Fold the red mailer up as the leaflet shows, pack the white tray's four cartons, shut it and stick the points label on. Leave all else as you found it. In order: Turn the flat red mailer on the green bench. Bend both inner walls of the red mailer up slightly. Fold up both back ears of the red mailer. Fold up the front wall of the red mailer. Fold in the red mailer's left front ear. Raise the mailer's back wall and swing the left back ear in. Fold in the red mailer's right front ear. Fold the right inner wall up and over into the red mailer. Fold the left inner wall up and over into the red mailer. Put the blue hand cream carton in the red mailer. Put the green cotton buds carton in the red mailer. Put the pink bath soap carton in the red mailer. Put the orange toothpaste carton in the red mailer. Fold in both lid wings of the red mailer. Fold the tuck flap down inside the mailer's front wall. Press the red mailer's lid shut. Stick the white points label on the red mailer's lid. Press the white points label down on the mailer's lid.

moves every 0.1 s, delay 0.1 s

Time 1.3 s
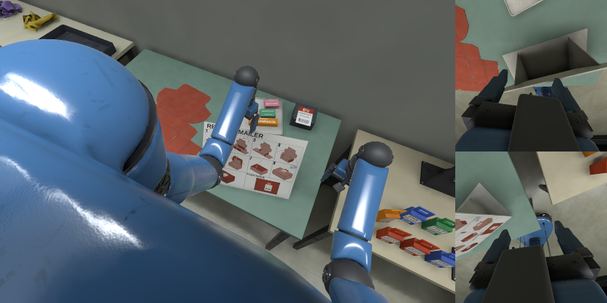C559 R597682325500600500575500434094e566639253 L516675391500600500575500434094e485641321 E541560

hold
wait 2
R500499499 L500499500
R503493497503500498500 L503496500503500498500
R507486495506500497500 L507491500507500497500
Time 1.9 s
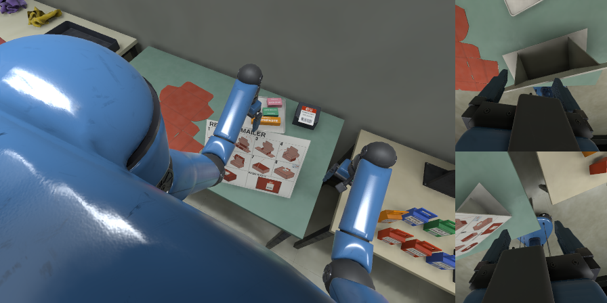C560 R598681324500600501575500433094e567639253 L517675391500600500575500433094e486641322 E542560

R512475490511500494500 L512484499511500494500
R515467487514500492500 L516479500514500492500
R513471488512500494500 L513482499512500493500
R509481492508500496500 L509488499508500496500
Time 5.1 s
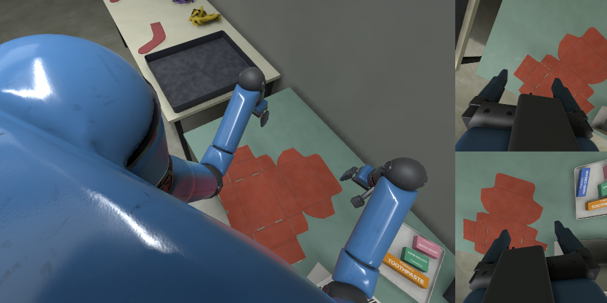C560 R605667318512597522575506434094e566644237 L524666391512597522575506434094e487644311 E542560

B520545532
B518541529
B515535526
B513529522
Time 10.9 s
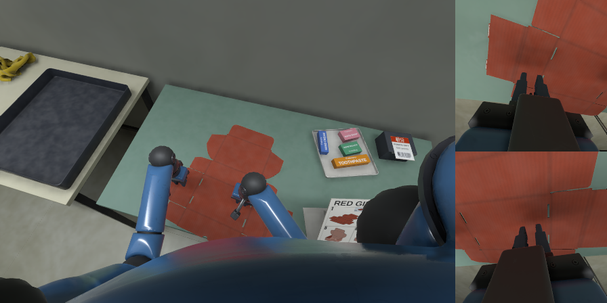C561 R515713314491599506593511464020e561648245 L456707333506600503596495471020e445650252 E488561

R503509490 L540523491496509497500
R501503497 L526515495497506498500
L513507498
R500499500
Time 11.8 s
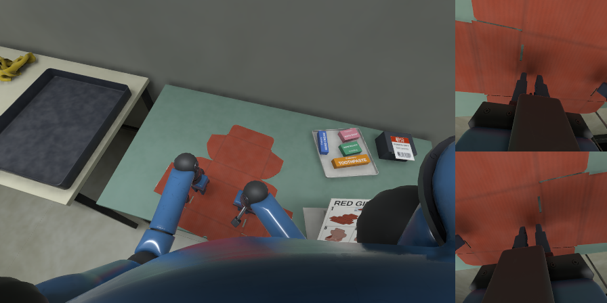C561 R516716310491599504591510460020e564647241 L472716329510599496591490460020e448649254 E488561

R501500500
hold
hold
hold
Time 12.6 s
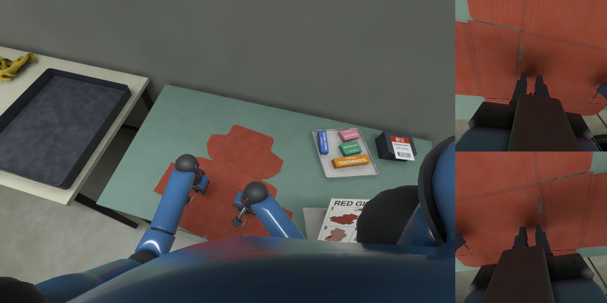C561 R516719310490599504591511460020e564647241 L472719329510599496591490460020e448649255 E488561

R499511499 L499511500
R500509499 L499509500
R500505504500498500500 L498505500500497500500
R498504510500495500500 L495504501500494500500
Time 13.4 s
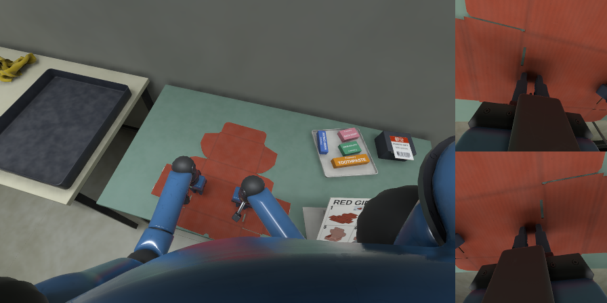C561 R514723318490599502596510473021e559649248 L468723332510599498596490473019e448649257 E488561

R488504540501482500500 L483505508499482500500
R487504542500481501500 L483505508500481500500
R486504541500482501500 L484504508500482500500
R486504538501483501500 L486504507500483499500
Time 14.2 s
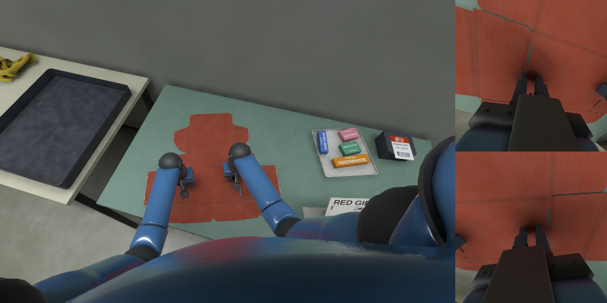C561 R504723346490599498598510518020e544649276 L457723338510599502598489519019e446649259 E488561

R496498509 L497499502
R502492505500499501540 L494493500500499500540
R523487507 L475487495
R545486509501500500500 L455485489
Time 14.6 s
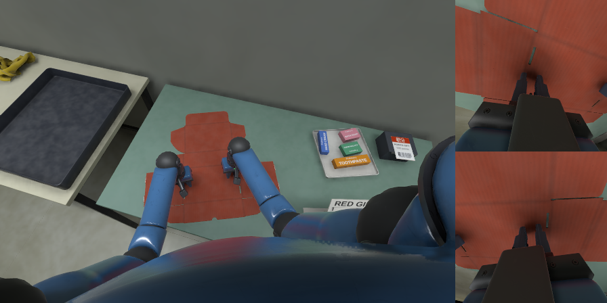C561 R505721349489599497597511523020e543649278 L455721336510599502597490523020e446649256 E488561

R556491511501500499500 L445491486500500501500
R558497513500500498500 L442497485500500502500
R557502513500500497500 L443501487500500502500
R553503513 L446503489499500502500
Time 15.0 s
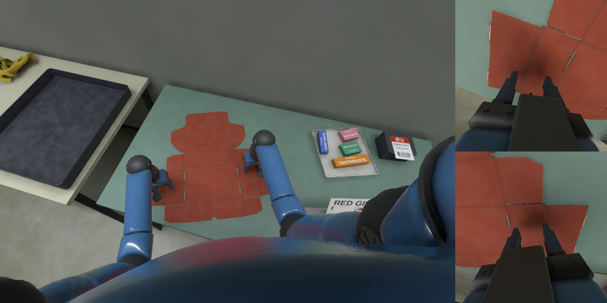C561 R528718355490600498597510523054e547649278 L431718332509600503597490523059e442650253 E488561

R540502510 L459503491499500502500
R525501507500500498500 L474501494
R512500503 L487500497
R504499500
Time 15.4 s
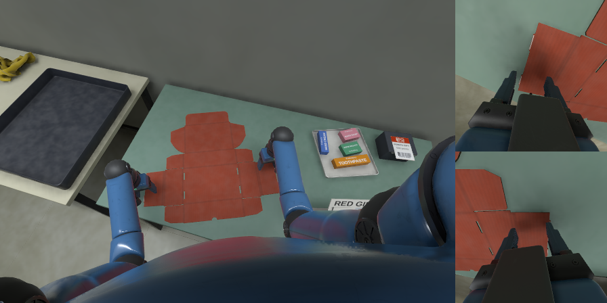C561 R544719358492600498597508523060e550649280 L415719327508600502597492523059e440649252 E488561

hold
R500500500 L500500500
R500500499
R503501494501502500500 L501500504500503501500
R506502487501505500500 L502501509500505501500
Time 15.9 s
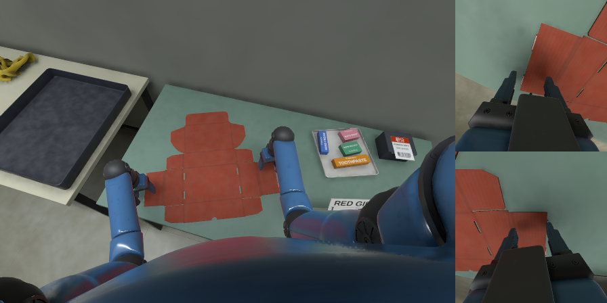C561 R544719358493600498597507523060e550649280 L415719327507600502597492523059e440649253 E488561

R510504478500508500500 L504504513499508500500
R512506473500509500500 L505507515499509500500
R508508481500506500500 L503507511500506501500
R502508493 L501506503
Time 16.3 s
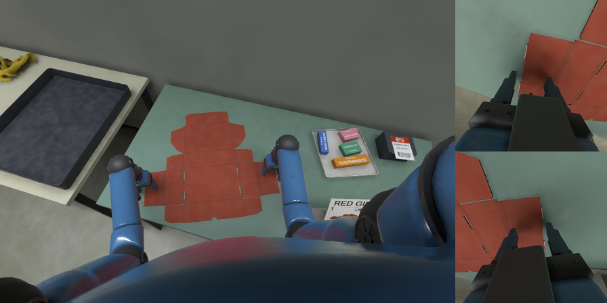C561 R548720350493600499599507513060e550650271 L416721333507600500599493513059e438648258 E488561

R499509499 L500507500
R498509500 L502509500
R493505500 L507505501
R488504499 L512502501
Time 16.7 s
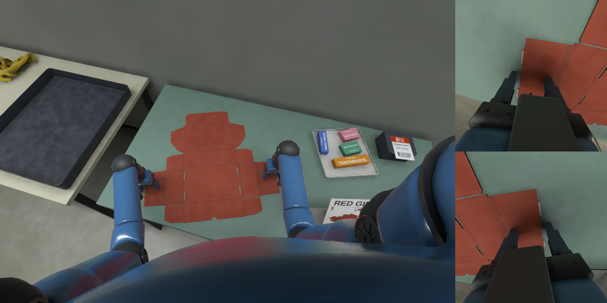C561 R549724348493600499599507511060e551650270 L417724334506600500599494511059e438648260 E488561

R488501499 L511499501500501498500
R492496500500500503500 L506495500
R493488500500500505500 L506487500500500497500
R491481498499500505500 L508481500500500495500
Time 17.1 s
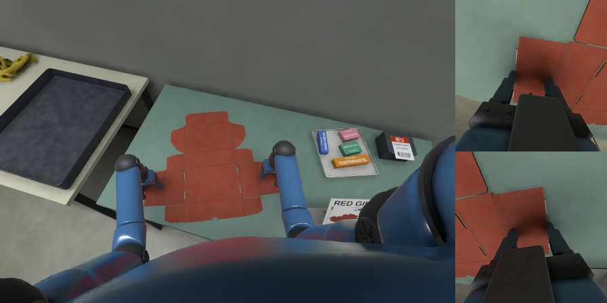C561 R546723348494600500599506511063e550650269 L419723334506600500599494510062e439648259 E488561

R488479497499500506500 L511479500501500494500
R486479497499500506500 L514480500501500494500
R483482497499500506507 L518482501500501494500
R480484497499500507500 L520484501500501493500
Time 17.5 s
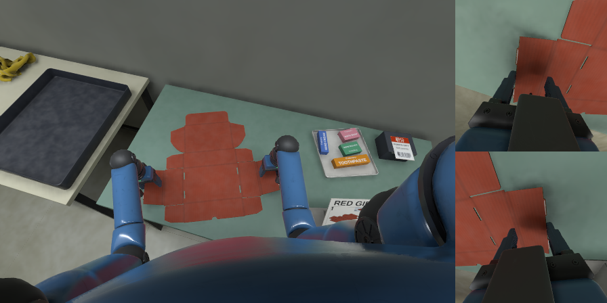C561 R544714348490600500599510510063e550650269 L421714335510600501599490511062e439649258 E488561

R478487497499499507500 L522487502500500493500
R480492497499499507500 L521492501500500494500
R495504499499500504500 L505505500500500497500
R511518500499500500500 L488518498499500500500
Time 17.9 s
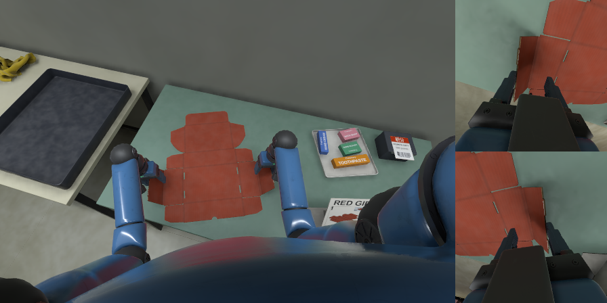C561 R537706348485599499598515511062e550650269 L428706336515599502598485511060e440649258 E488561

R518525501500500498500 L481525497499501502500
R516525503500500497500 L483525499499501502500
R507508512500500496500 L491508510499500503500
R495489524500500496500 L500490525500499503500
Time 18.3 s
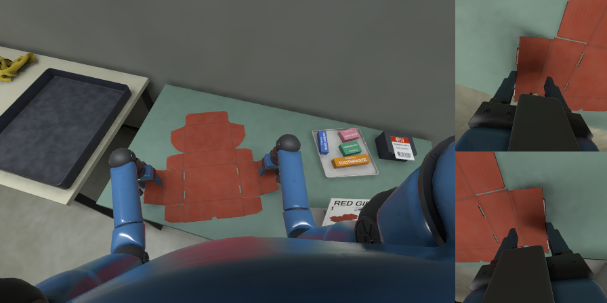C561 R544714348489599500599511511061e550650268 L421714335510600501599490510060e439648258 E488561

R479488535500500497500 L513488539500500502500
R465496541 L526496547
R460503542 L531503550500500500500
R463508538 L528508545
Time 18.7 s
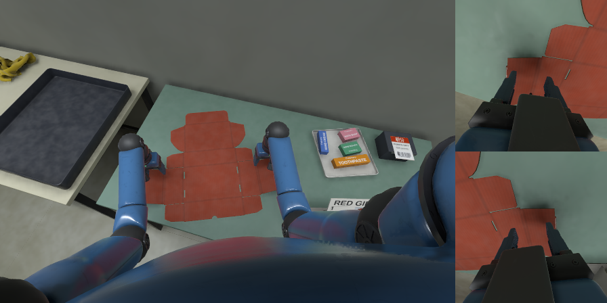C561 R536711362493600500599507511060e548648283 L426711350506600500599494510059e438644272 E488561

R475517526 L519517530
R487524513 L510524515
R495521504 L504521505
R499513501 L501513501
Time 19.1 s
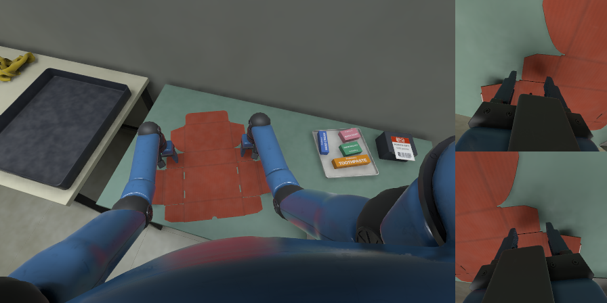C561 R524719373493600499599507511060e544643296 L435719363506600500599494511059e440637287 E488561

R500506500 L500506500
hold
hold
hold
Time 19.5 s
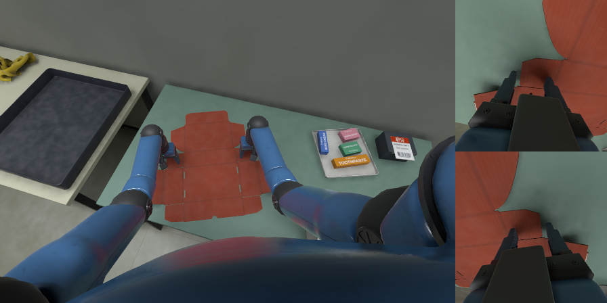C561 R524722374493600500599507511060e543643299 L435722364507600500599493511059e440635290 E488561

R500504502 L500505501
R498507503 L501508503
R493505502 L506505504
R488503501 L511503504501500499500
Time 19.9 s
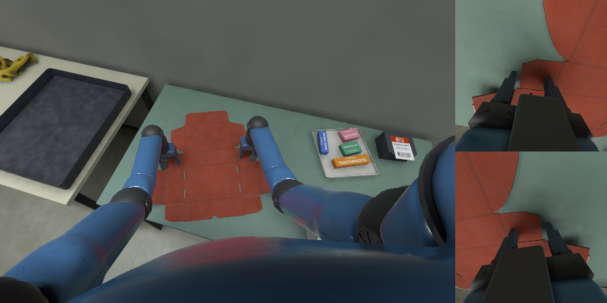C561 R524724375493600500599507511061e543642300 L435724365506600500599494511059e439634292 E488561

R489500501499500501500 L510500503
R493495501499500502500 L506495502500500498500
R493485500500500504500 L506486501500500496500
R491478498500500505500 L508478500501500495500
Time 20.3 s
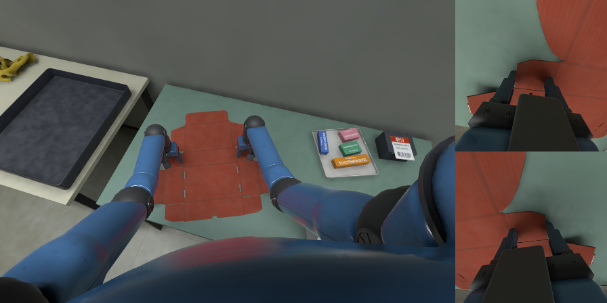C561 R521723375494600499599506511063e542642300 L438723365506600501599494511061e441634291 E488561

R488476498500499506500 L512476499501501494500
R485477497499499506500 L516477500501501494500
R482480497499500506500 L519480501500500494500
R483486498499500505500 L517486501500500495500
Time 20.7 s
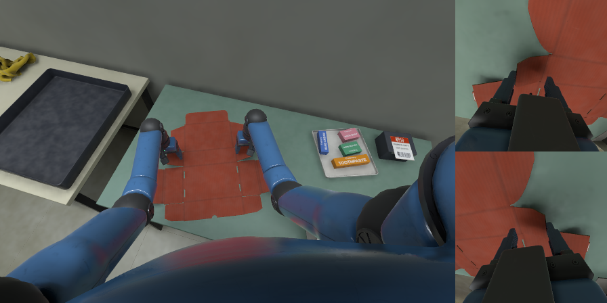C561 R518713375489599499599511511062e542643299 L440713367511599502599489511061e441637288 E488561

R497503499499500503500 L503503500500500497500
R513517501500500500500 L487518498499500500500
R522519502499500503500 L478519497500500497500
R525514503499500507500 L475514497501500493500
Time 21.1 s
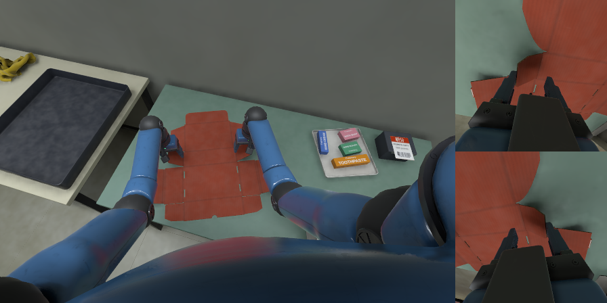C561 R518712375487599499599513511061e542643299 L441712366513599502599487511060e440637288 E488561

R517517502 L483518498
R504524499 L496523499
R490516498500500501500 L510515500500500499500
R482501498500500502500 L518501502500500498500
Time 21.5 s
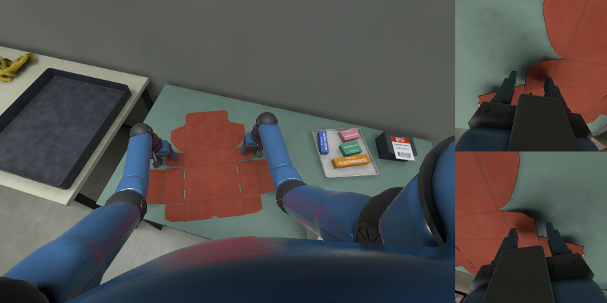C561 R525720375481598498598519511060e546642300 L434721365519598502598481511059e436635290 E488561

R482483498 L518484502
R483471497 L517471501
R478469497 L523469502
R472473496500500500488 L528474502500500500489
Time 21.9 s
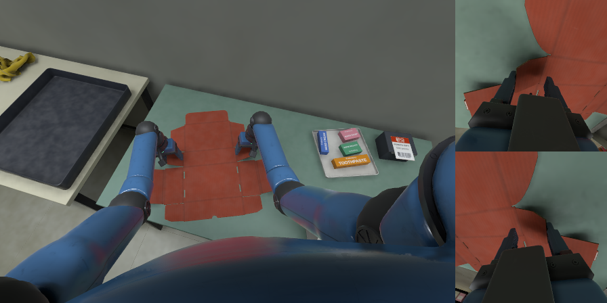C561 R517715374480598498597521511060e544643298 L442715366520598502597479511059e439636288 E488561

R472483497 L527483503500500499500
R477494498500500501471 L523494502500500499471
R483500499 L517500502500500499500
R487503499499500502460 L513503501500500499460
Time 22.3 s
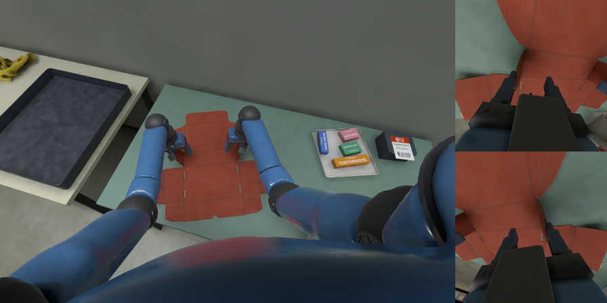C561 R506707373479598498597521511058e540643298 L453708367521598503597479511059e443637287 E488561

R487508498499500502470 L514508501500500498465
R483514498500500502500 L517514502500500498500
R480522498500500502500 L520522502501500498500
R480528498500500502500 L520529502501500498500
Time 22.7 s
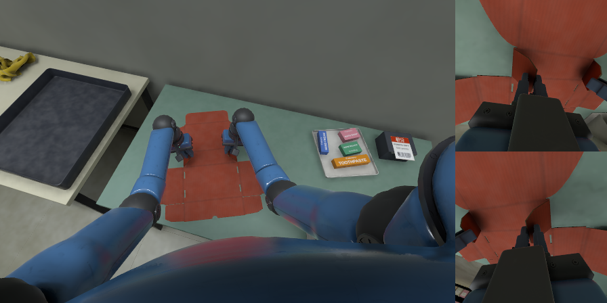C561 R499711373477597497597523511015e538642299 L459711368523597502597477511015e445636289 E488561

R487529498500500502500 L513530501500500498500
R495522499499500501504 L505524500
R498507500 L501508500499500499505
R499494499500500499522 L501494500500501500523
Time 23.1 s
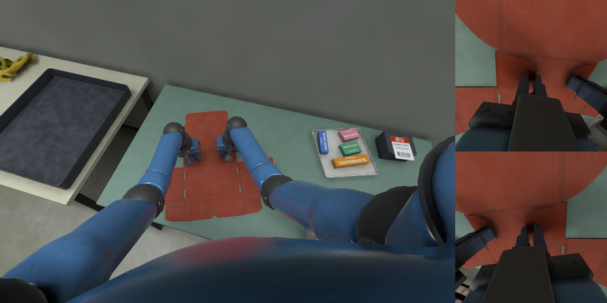C561 R493721372475597497596525510014e535640303 L466721369525597503596475511013e447633293 E488561

R505480500 L496480499500501501500
R511468502501500498521 L489468499500500502540
R519470502501500497500 L482469497500499503500
R524478500500500497523 L477478495499500503540
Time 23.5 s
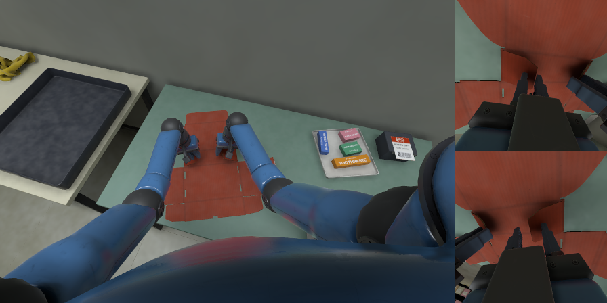C561 R495713372477597498597524511050e536641299 L464713368524597503597476510024e447636289 E488561

R522488493500500497500 L479488489499500503533
R517497483501498497526 L486497482500501503540
R509507464502487496500 L496505473501507504500
R501512449504476494500 L505509469501512505500
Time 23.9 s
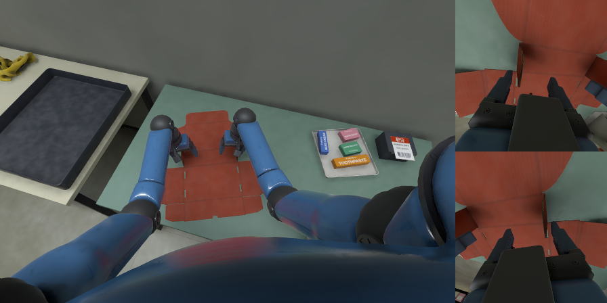C561 R504707368481598498597519512087e540644294 L456707363519598502598481510082e445640283 E488561

R497510443506468494500 L511511469501515506500
R494506446506464496500 L513512473501515508500
R492504451505463497500 L516515479500514510500
R492505455504463497500 L517518485500513509500
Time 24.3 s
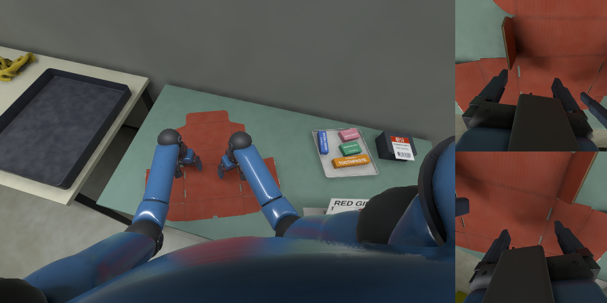C561 R503711346489599500583509555094e545650275 L459712351510599501599490490093e447645272 E488561

R490506459504464496500 L512520491500508506500
R489507462504464496500 L507520496500504503500
R488507463503463496500 L503515499
R488507464503464496500 L501510499
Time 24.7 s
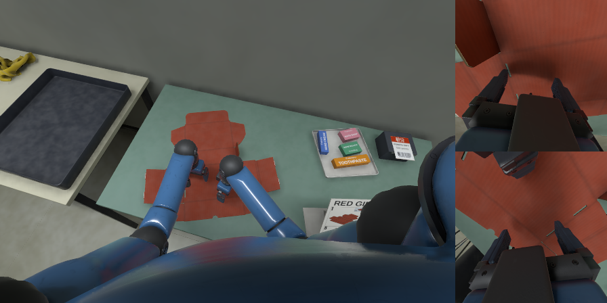C561 R499713327495600502541500591094e550650262 L465720346500600500597500476093e450645269 E488561

R489512468503468496500 L501509499
R491517475502474497500 L500510498
R495517486500485498500 L500513497
R499513497 L499517495
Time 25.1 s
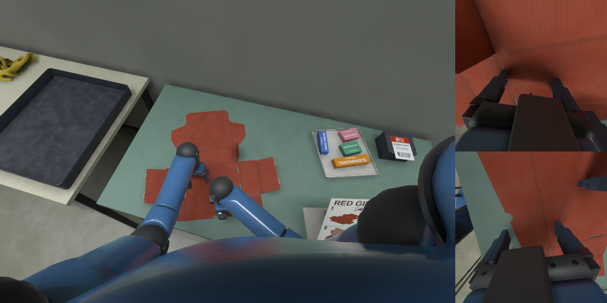C561 R494719314499600506493494600094e555650259 L465724347500600501597500476093e451645271 E488561

R499507503 L499518494
R500503503500500500500
hold
R500500502
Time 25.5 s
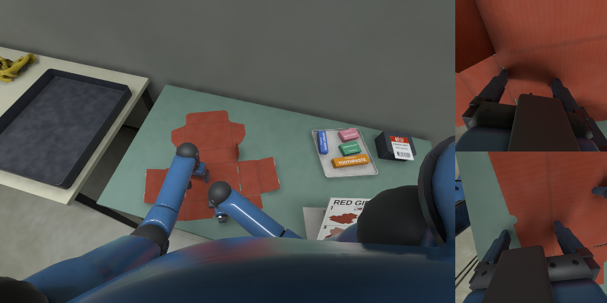C561 R494722313500600506489494599094e554650260 L465724347500600501597500476093e450645271 E488561

hold
hold
R499500503
R499500504
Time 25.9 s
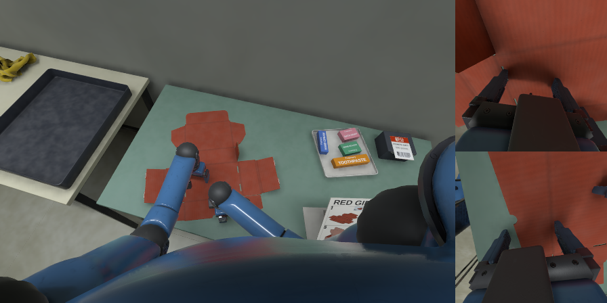C561 R494722313500600506489494599094e555650260 L465724347500600501597500476093e450645271 E488561

R499500504
hold
hold
R501505503499500500500
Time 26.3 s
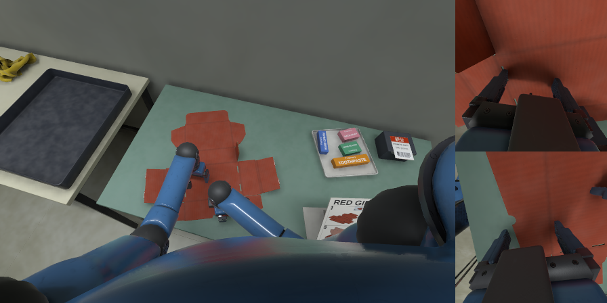C561 R494722314500600506489494599094e554650260 L465724347500600501597500476093e450645271 E488561

R502509505
R501507511
R499503517
R499500517
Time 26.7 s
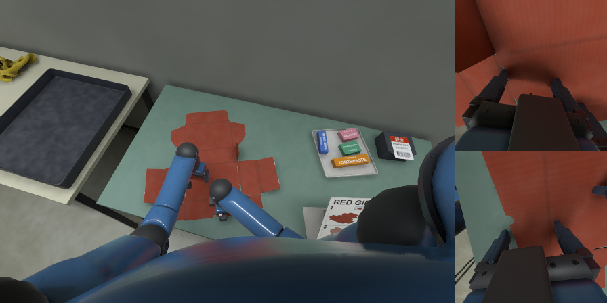C561 R494724316500600503489497599094e553650262 L465724348500600501597500476093e450645272 E488561

R499494511503500501500
R498485510505500501500
R497478512505500501500
R497476515505500501500
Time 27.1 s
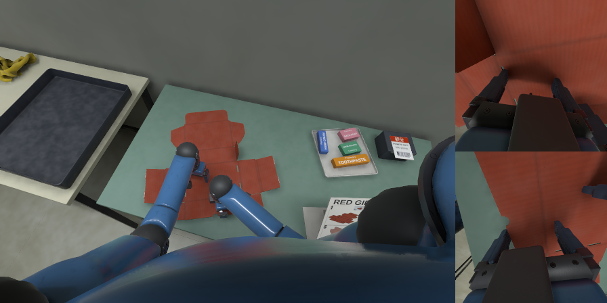C561 R494720318499600506489494599094e552650262 L465723348500600501597500477093e450645272 E488561

R496476519506500501500
R496477521506501501500
R497480520506501501500
R504490506506501501500
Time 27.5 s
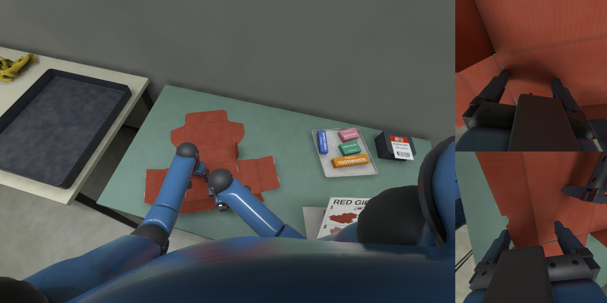C561 R494710323499599511488489599094e552651262 L465724348500600502597500477093e450645272 E488561

R512501490506500501500
R517515481505500501500
R517525481505500501500 L499518494
R515530491503500500500
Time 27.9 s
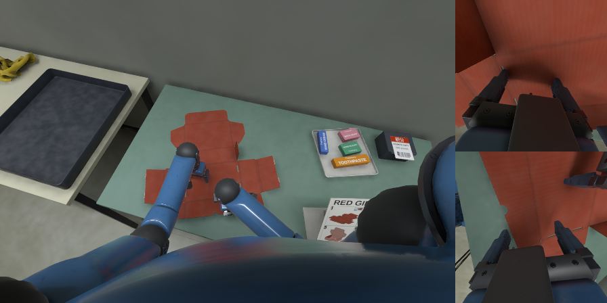C561 R499712317498598518489481598094e559650256 L465723347500600501597500477093e450645271 E488561

R510530503
R504517512
R500501515
R498489515
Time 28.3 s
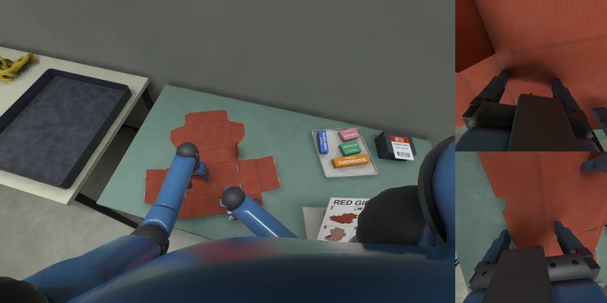C561 R503721318498598520489480597094e562649253 L465724347500600501597500477093e450645271 E488561

R498480513
R498476515
R497476520
R496479528
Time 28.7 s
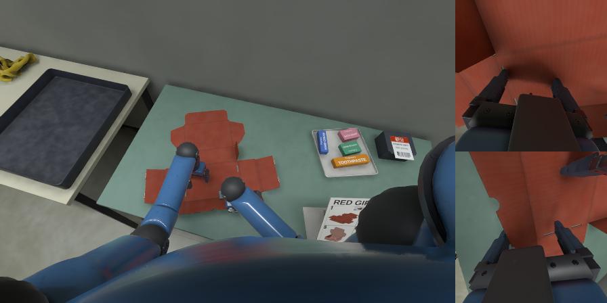C561 R503713323498598520489480597094e559650254 L465723348500600501597500477093e450645271 E488561

R495483535
R496490534501501501500
R497496527502501502500
R498502516502500503500
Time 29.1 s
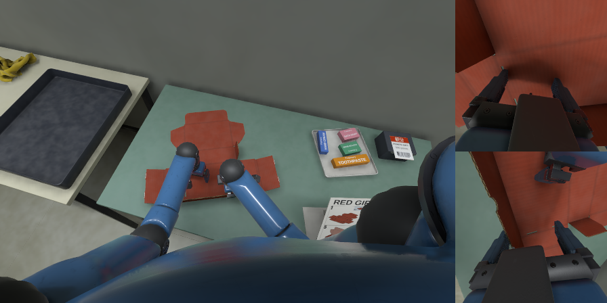C561 R501706335497598520489480597094e553650261 L465724348500600501597500477093e450645271 E488561

R499508508500500503500
R499518504496500502500
R499527503491500500500
R499533501482500498500
